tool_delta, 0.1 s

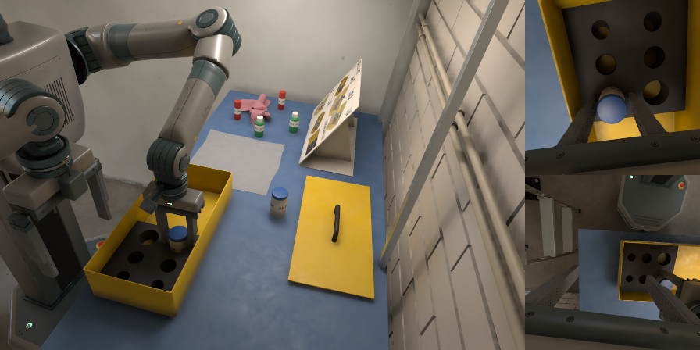R -296 511 420, 0 100 0, 32 0 95, 128. L -165 708 591, 0 100 0, -97 0 24, 61. Base. Camera 765, 4 63 77, 100 -6 0

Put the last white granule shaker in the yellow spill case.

R500500500 L500500467 B500500500
